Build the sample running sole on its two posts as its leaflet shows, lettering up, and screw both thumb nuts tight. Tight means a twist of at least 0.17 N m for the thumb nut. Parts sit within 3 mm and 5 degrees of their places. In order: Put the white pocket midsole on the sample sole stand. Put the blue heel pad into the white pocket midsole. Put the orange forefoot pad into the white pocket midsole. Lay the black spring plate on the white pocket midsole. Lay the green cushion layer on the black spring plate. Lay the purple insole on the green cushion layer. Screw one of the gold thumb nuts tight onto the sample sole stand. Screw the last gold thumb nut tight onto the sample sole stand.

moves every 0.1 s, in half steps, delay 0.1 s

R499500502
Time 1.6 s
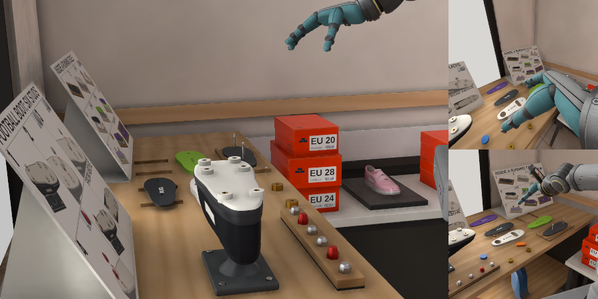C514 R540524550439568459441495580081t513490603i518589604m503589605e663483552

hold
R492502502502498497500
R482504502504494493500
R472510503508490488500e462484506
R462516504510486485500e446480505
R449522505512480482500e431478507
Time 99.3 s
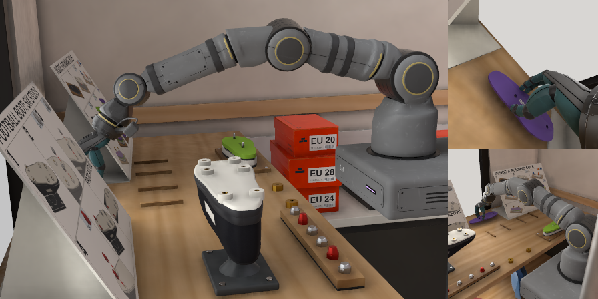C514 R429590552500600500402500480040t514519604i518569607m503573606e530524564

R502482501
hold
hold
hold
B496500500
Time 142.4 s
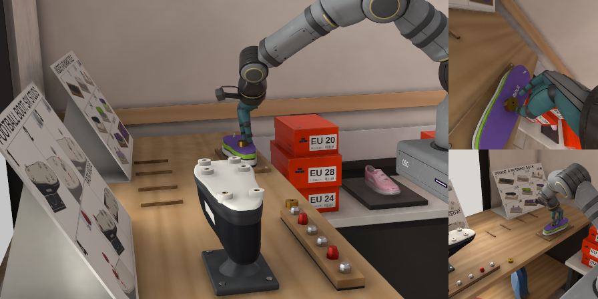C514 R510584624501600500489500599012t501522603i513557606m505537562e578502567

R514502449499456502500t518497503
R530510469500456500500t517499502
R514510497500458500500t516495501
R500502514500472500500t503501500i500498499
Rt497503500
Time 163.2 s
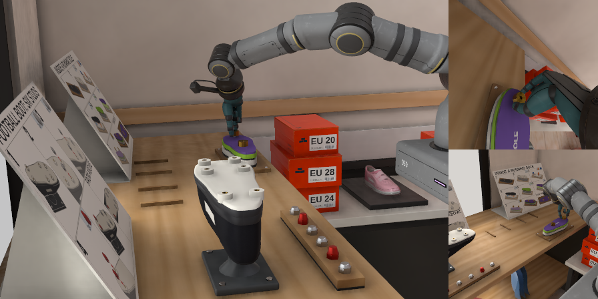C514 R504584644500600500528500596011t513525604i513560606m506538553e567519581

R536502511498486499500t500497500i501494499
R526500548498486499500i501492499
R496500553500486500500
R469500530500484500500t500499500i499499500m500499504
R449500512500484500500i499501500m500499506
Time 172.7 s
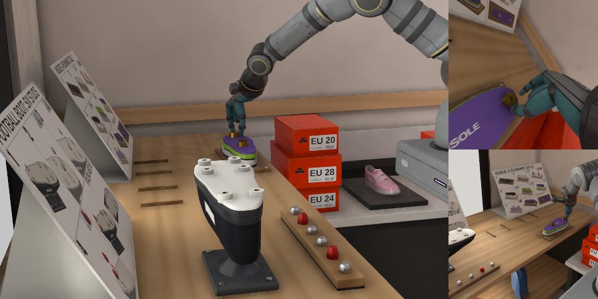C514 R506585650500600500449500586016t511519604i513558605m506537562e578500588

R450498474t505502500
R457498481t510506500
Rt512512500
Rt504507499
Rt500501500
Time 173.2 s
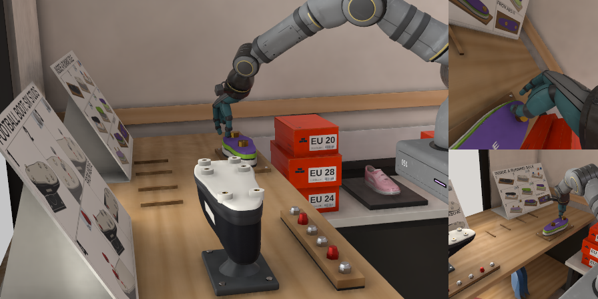C514 R498585646500600500449500586015t515520604i513558605m506537562e574505588

Rt498499500
R503500495
R517500470
R533500450
R542498465
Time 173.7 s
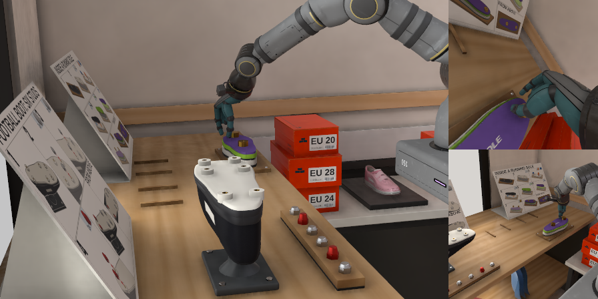C514 R500585643500600500449500586015t513520604i513558605m506537562e575504586

R545498501
R547500524
R550502533
R531502551i498495499
R492500557i499489499
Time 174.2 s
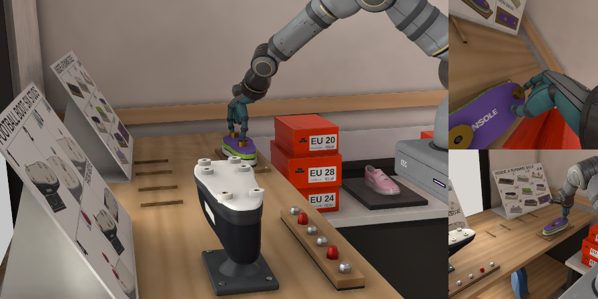C514 R509585644499600500449500586018t513520604i513565606m506537562e580498583

R463500535
R456500502i499499500
R452498478i500501500
R452498471i500501500
R475498455t510506500
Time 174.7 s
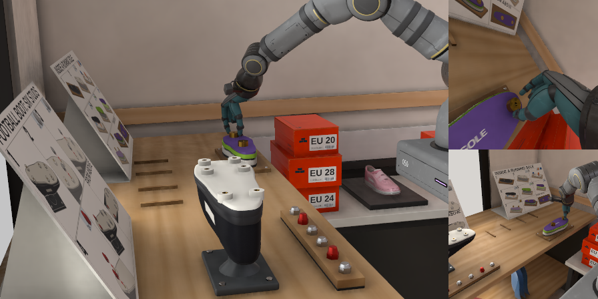C514 R502585648501600500450500586022t503513604i513558605m506537562e576502588

R505498441t514511500
R535500465t506507500
R544500498t500501500
R546500521t498499500
R550502533
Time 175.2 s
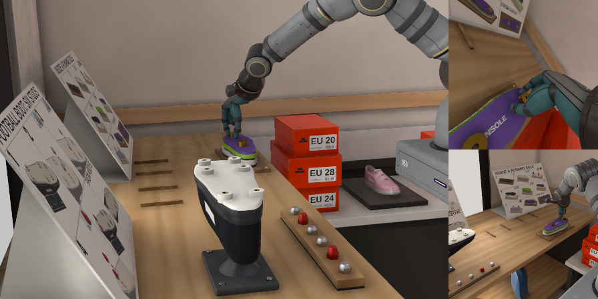C514 R504584640499600500449499586015t515521604i515560606m506537562e578500582

R533502555
R510502576i495495499
R476500544i496491498
R457500500i499498499
R450500477
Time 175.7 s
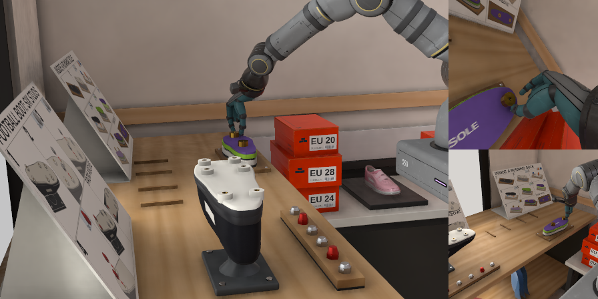C514 R506585650500600500449500586016t512519604i513558605m506537562e578500588

R452498471i500501501
R474498452t511503501
R502498435t516508501e515478462
R530500462t514510500
R543500500t503503500
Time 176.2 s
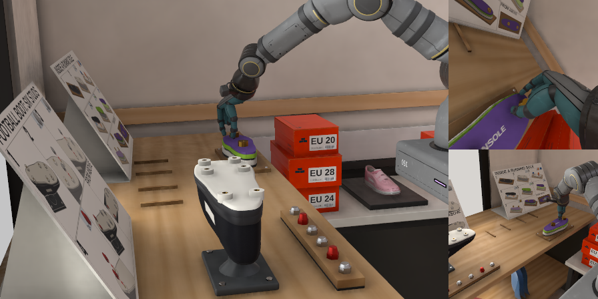C514 R501585641500600500449500586016t513519604i513559606m506537562e576502584

R548498522t499500500
R550500530t497498500
R531500551i498495499
R500500565t499499500i497488498
R464498536i499494499
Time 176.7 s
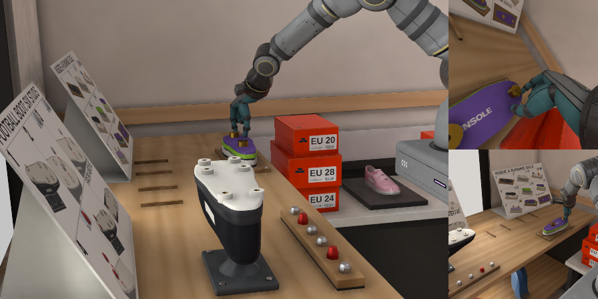C514 R509584647499600500449500586016t513520604i513561606m506537562e580497585

R457502500i500499500
R452500478i500501500
R452500471
R474500452t511504501
R504498436t517508501
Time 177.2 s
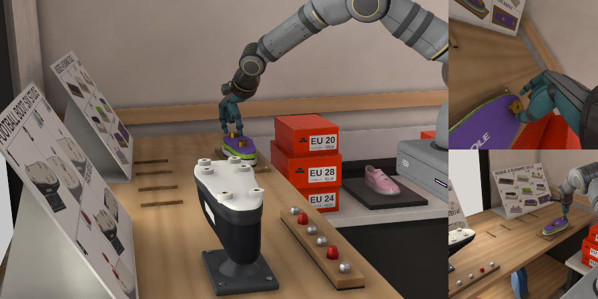C514 R501585647501600500449500586023t498512603i513558605m506537562e576503589

R530498462t514510500
R543498500t503503500
R546500521t498500500
R548502529
R518502538t498499500
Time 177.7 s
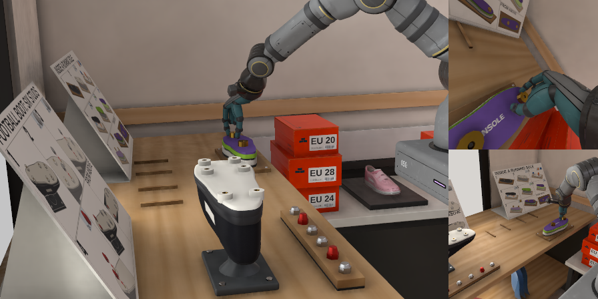C514 R505584641498600500448499585018t514521604i516565606m506537562e579499583

R481502543t499499500i496489499
R463498516i499493499
R483500493i500498500
R502498487i500501500
hold
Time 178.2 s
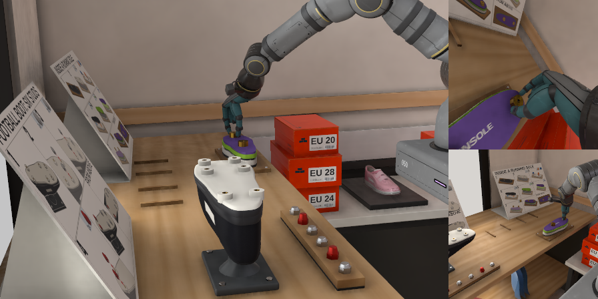C514 R504584646500600500449500586016t512518605i513558605m506537562e578501587

hold
R500500500
hold
Rt500503500i500498500
R500500500t500505500i500496500
R500502500i500496500
Rt500502500i500496500
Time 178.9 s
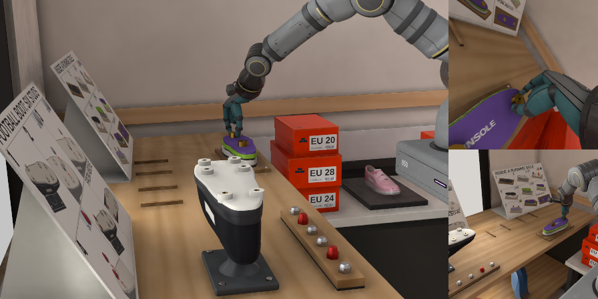C514 R504584645500600500449500586012t512522605i513557605m506537562e578500586

Rt501505499i501495499
Rt502515495i502486495m500500498
Rt503524491i504477491m500500497
Rt503526490i504476490
Rm500500497
hold
R502500501500502500500t505525490m500500497
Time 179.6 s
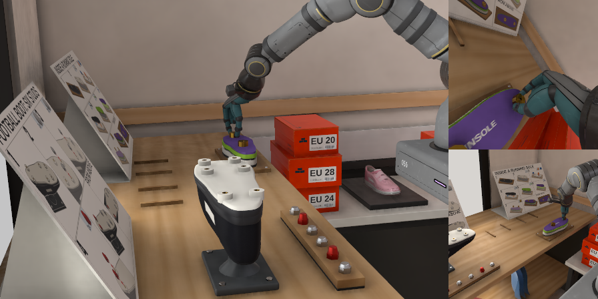C514 R504585645500600500449500586009t511524604i513554605m506537558e578500586

R502498501500510500500
R502498501500520500500
R502500501500520500500m500500498
R502500501500516500500
R502500501500512500500
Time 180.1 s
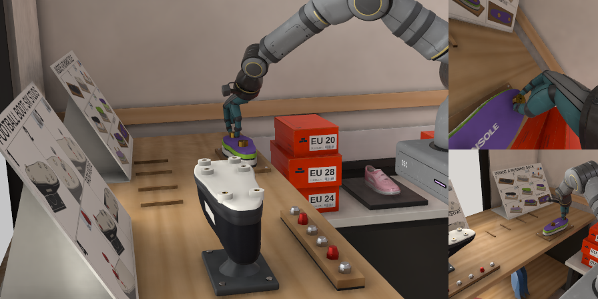C514 R504585645499600500458500591009t509524604i513554605m506537555e576502584

R502500501500512500500t508525490m500501498
R502500501500512500500
R503498502500510500500
R503498502500510500500
R503500502500510500500
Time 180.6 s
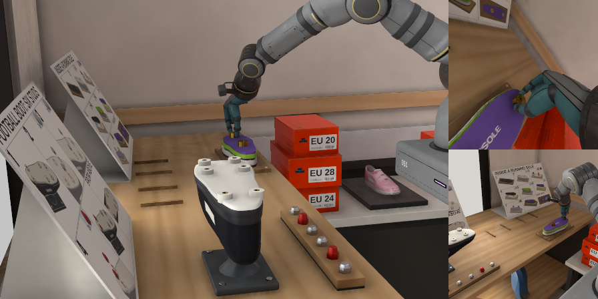C514 R504585645499600500465500594009t509525604i513554605m506538553e575503583

R502500501500512500500t510526489
R502500501501512498500
R502500501501512498500
R502500501500510500500
R503500502500510500500
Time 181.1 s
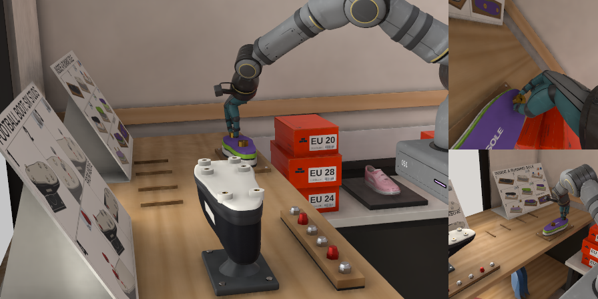C514 R504585645500600500472500596008t512525604i514554605m506538553e574505582

R506498502500510500500t504523491
R506498502500512500500
R506500502500512500500
R506500502498512499500
R506500502499512497500
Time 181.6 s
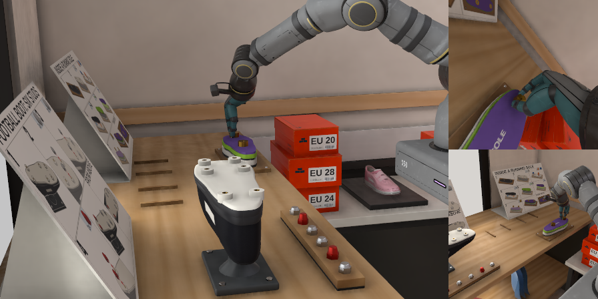C514 R504585645499600500479500598006t516527604i514554605m506538553e573506581

R506500502501518498500t502522491
R506500502500524500500
R508500503500528500500
R508500503498530499500
R508500503499530497500
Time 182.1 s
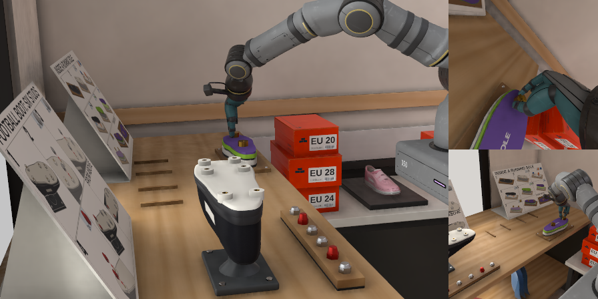C514 R503585645499600500494500600007t514527604i514554605m506538553e571509580

R508500503501530498500
R509500501500524500500
R509500501500518500500
R511500502498514499500
R511500502499512497500
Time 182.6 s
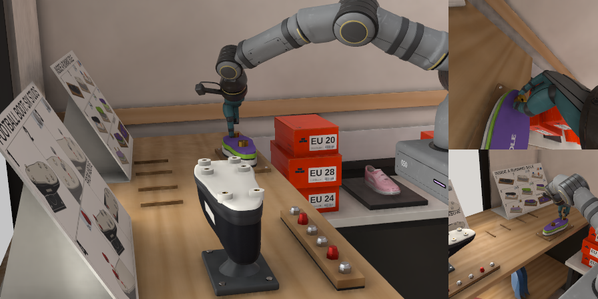C514 R503585645499600500512500599007t512527604i515554605m506538553e569514581

R511500502499512497500
R509500501501512498500
R511500502500512500500
R512500500500512500500t507523490
R513498499498512499500t497518492i502479490
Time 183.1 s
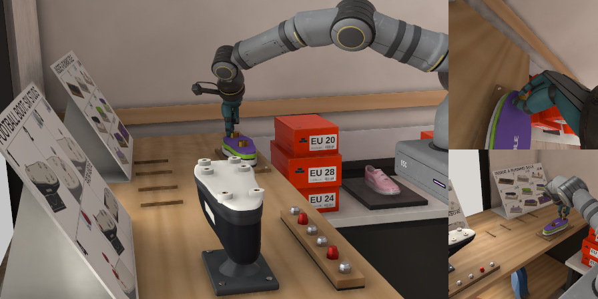C514 R503585646499600500519500598001t519531603i515551604m506538553e568516582

R511498498498512499500
R511498498498512499500
R511498498499512497500t497517492i500480491
R511498498499518497500
R511498498499524497500
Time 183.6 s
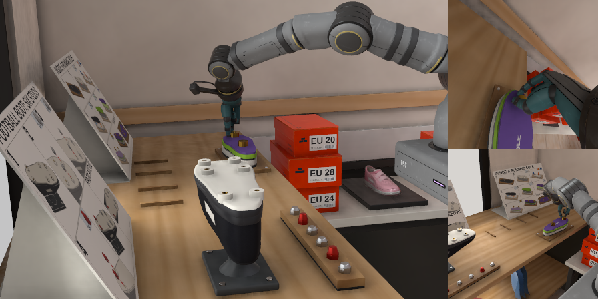C514 R503585645499600500527500596000t519532602i517551604m506538553e567519583

R513498499500530500500
R514498497498530499500
R514498493498520499500
Rt496512495i501480490
hold
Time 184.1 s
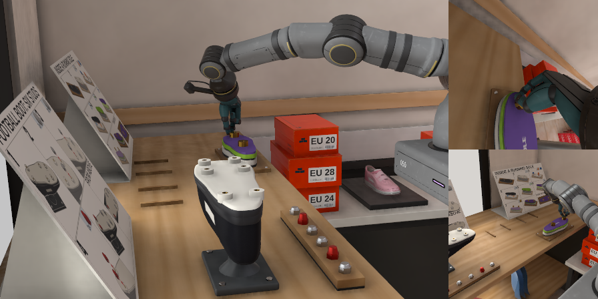C514 R503585646499600500544500590000t520539600i516547604m506538553e565525587

Ri501480490
Rt496512494
R504496498500500500500i501479490
Rt495510495
Rt496511495i502479489
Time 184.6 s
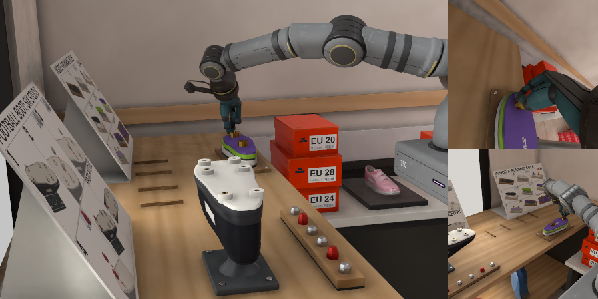C514 R503585647499600501544500590000t520542599i515546604m506538553e565525588

Ri503479489
Rt497512494
R504496498500500500500
Ri504478489
hold
Rt497513494
Rt497513493
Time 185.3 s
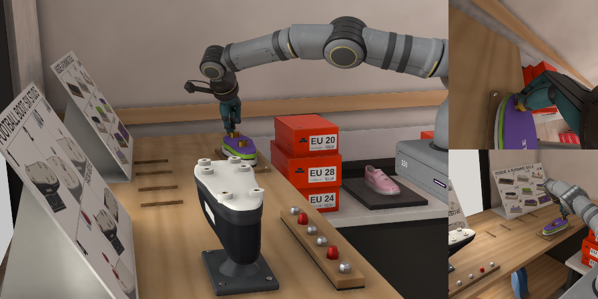C514 R503585647498600501544500590000t519542600i514544604m506538553e565526588

R501498498500500500500t497514493
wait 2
Ri505479488
hold
R505498492t496510495i504482491
R511498483497502498500t494495501i501497498m500500502
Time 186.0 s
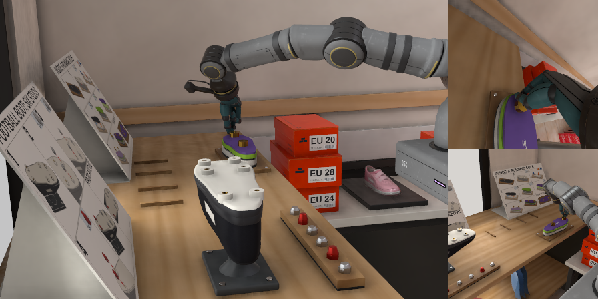C514 R503585648498600501544500590000t520542601i514544604m506538553e565527589

R512498482t493480504i499512501m500500505
Rt493475504i499516501m499499508
R508500484498502499500t489471505i498516501
R503500485t488467504i499508500
Rt486464504i500502500m500500502
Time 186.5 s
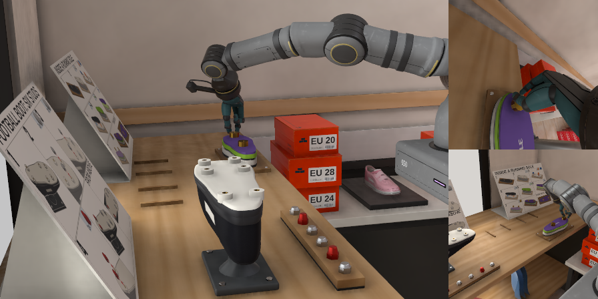C514 R504584647499600501545500589000t525538599i513562605m505537561e565525588

Rt484461504
Rt482465501
Rt494498500
Rt502513501
Rt505517501
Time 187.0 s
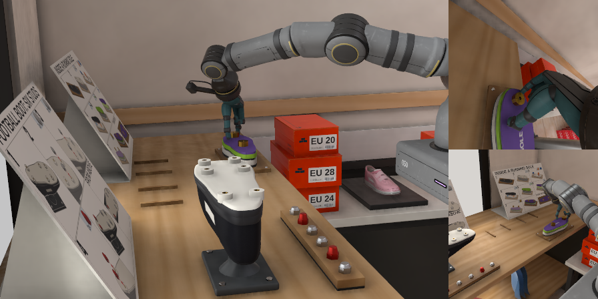C514 R504585645500600500545500589034t508503604i513562605m505537562e565525587

hold
hold
hold
hold
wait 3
R496498488500484500500t500501500i500497500
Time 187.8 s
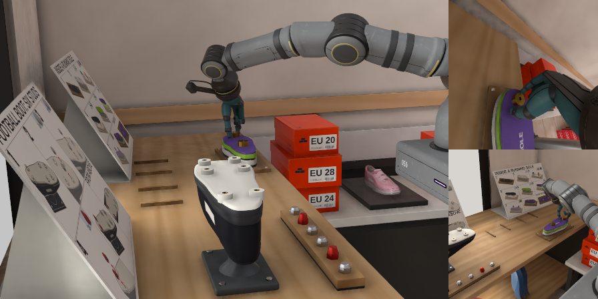C514 R504585645500600500545500589020t513517604i513562605m505537562e565525587

R495496478501468498500
R513496473501458498500t501510499i501489498m500500498
R532498480500456500500t502519495i503478494m500500497
R536500514500456500500t502524492i503470490
R520498549500454500500t501515495i503476492m500500497
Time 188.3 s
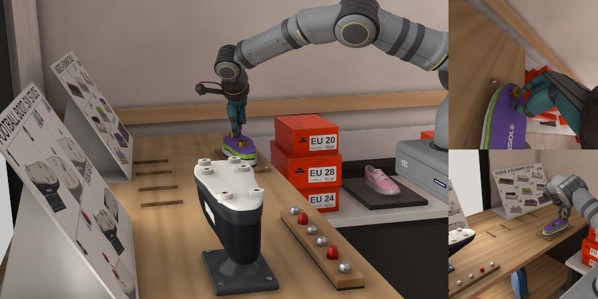C514 R508584642500600500521500598004t514530602i514556605m505537560e568515579

R489500550500454500500t499486504i499511503m500500502
R462500528500456500500t499484505i498516505m500499503
R444500502500456500500t500485504
R441502488500456500500t505487503m500500502
R475504465499454502500t512489503i500501500
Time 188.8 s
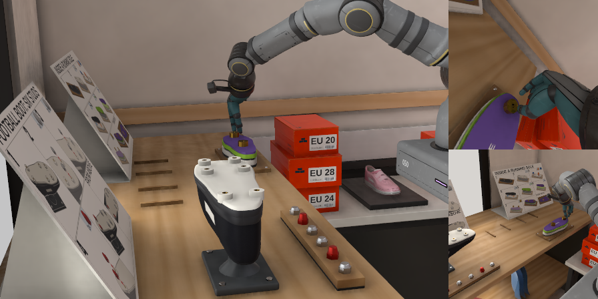C514 R504584650501600500485500599009t499526601i513559606m505536562e571509583

R515506448499456502500t519489504
R522508462499456502500t523491504
R511508495499460502500t516494502
R500502514499472502500t501502500
R498498511t495505499i500497499
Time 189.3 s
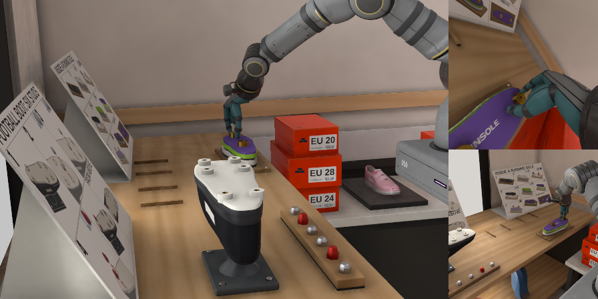C514 R504584644500600500453500588021t519514605i513560606m505536563e577501583

Ri500499500
R500498500500500500500
hold
R500500500
hold
R500502500
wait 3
R500502500t500504500i500494500
hold
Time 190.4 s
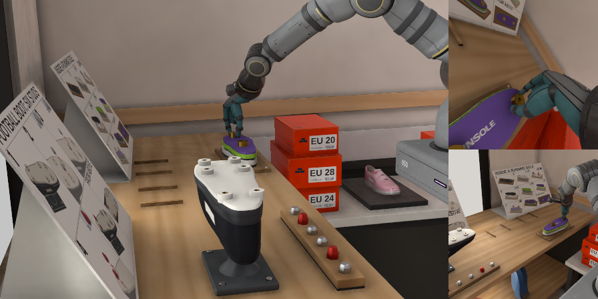C514 R504584645500600500450500587016t513519604i513559606m505536563e578501585

R500502500t500504500i500494500
Rt500504500i500499499
Rt500509498i501489497m500500499
Rt501518494i503480493m500500497
Rt503525489i505474488
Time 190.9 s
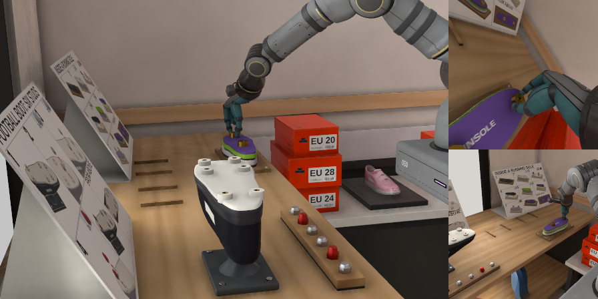C514 R504585645500600500450500587007t513525604i513553605m505536563e577501585

Rt503523490m500500497
Rt503524490i505475488m500500497
R500500500500502500500
R500500500500510500500m500500497
R500500500500520500500
R500500500500526500500
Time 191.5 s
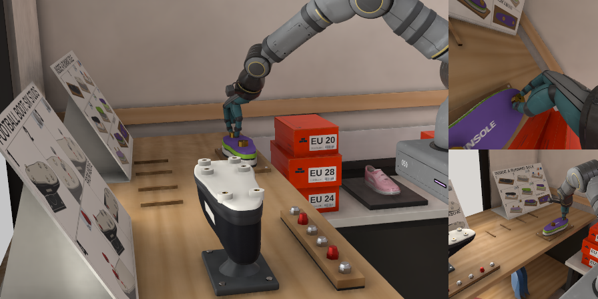C514 R504585645500600500451500587006t512525604i513551605m505537557e577501585

R500500500500528500500t505525490i505474488m500500498
R501500498500528500500t505525490m500500498
R502500501500530500500
R501500498500530500500i505474487m500501498
R500500500498528499500i505473487
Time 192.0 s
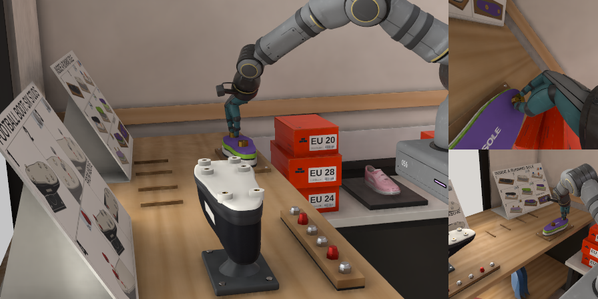C514 R504585645499600501471499596003t510527604i513550605m505537554e574505581

R501500498498528499500
R501500498500528500500
R501502498500528500500t508525489
R501502498500528500500
R501500498498530499500t508526489i505472486
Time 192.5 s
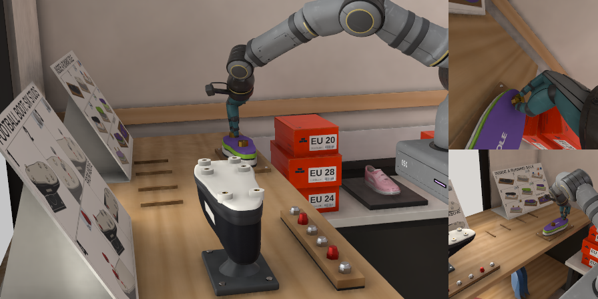C514 R504585646500600501493499600003t507528603i514550606m505538553e571510580

R503502499498530499500
R503502499498528499500
R503502499500528500500
R502502497500528500500
R502500497500530500500
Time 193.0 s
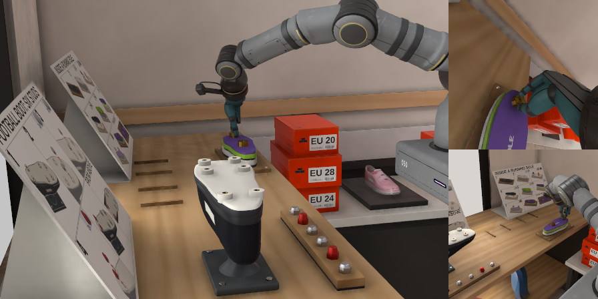C514 R504585646500600501516499599002t503529603i514548606m505538553e568516581

R502500497498530499500t512526490i504473486
R504500498498530499500
R503502495498528499500i504473486
R503502495497526501500
R503500495497518501500
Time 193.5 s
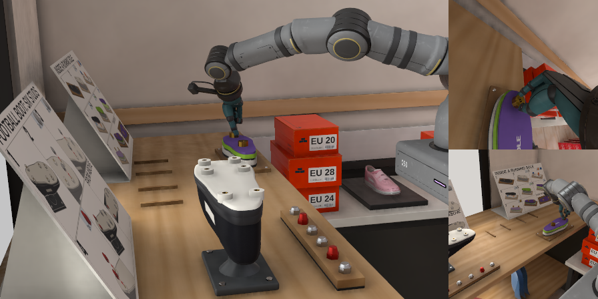C514 R504585646500600501538499593000t501530602i515547606m505538553e565523585

Ri504473485
Rt516524491i504472485
hold
hold
hold
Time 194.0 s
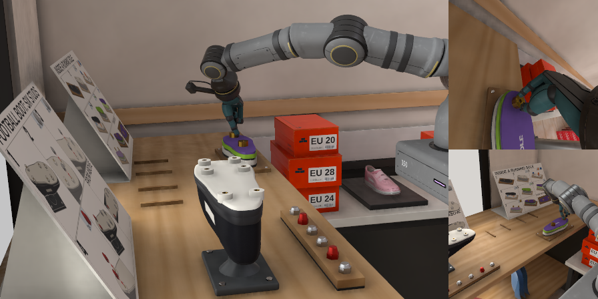C514 R504585646500600501545499589000t499532602i515546606m505538553e565525587

R504498498499500502500
Rt516525490i504472484
hold
R502498497500500500500
R501498498
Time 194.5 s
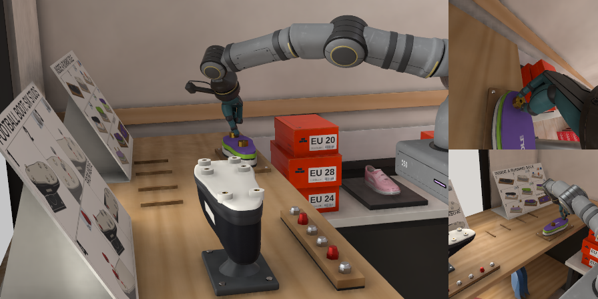C514 R504585646500600501545499589000t497532602i515546606m505538553e565526587

hold
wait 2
Rt514519495i502479490
R504500498497500501500t504506499i500494498
R506500494t501500500i500501500
Rt501499500i500501500
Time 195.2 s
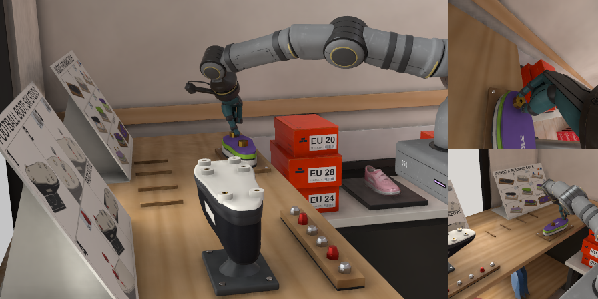C514 R504585646500600502545499589000t496531602i515547606m505538553e565526587

Rt502498500i500502499
Rt502496500i499503499m500500501
R504502498t506493502i499505499m500499504
Rt510489502i499511499m500499506
Rt511491502i497512499m500499506
